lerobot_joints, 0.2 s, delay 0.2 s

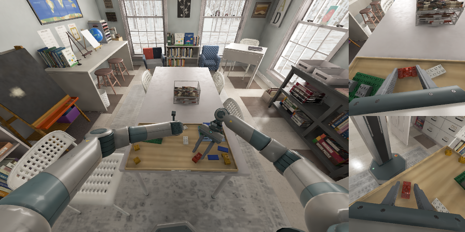R joints 40 38 -46 92 -88 97 -88, 500 -181 62, -40 49 -77, 77 63 0, 48. L joints 62 7 -92 79 -160 77 90, 744 -32 32, 68 8 -73, 11 -99 0, 62. Torso joints 717. Base. Camera 139 -9 713, 73 -7 -68, -9 -100 0
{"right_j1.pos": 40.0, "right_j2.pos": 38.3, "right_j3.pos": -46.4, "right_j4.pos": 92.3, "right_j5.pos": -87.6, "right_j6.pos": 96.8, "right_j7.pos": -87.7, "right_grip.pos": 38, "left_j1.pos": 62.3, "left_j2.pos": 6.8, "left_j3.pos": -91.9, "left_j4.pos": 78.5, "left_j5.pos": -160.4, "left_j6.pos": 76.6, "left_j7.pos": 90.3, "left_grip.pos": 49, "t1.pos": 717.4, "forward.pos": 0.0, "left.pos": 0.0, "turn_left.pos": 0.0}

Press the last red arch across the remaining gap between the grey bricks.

{"right_j1.pos": 40.1, "right_j2.pos": 38.4, "right_j3.pos": -46.4, "right_j4.pos": 92.4, "right_j5.pos": -87.5, "right_j6.pos": 96.9, "right_j7.pos": -87.6, "right_grip.pos": 38, "left_j1.pos": 65.5, "left_j2.pos": 8.6, "left_j3.pos": -93.9, "left_j4.pos": 82.6, "left_j5.pos": -157.4, "left_j6.pos": 77.7, "left_j7.pos": 91.4, "left_grip.pos": 41, "t1.pos": 716.4, "forward.pos": 0.1, "left.pos": 0.0, "turn_left.pos": 0.0}
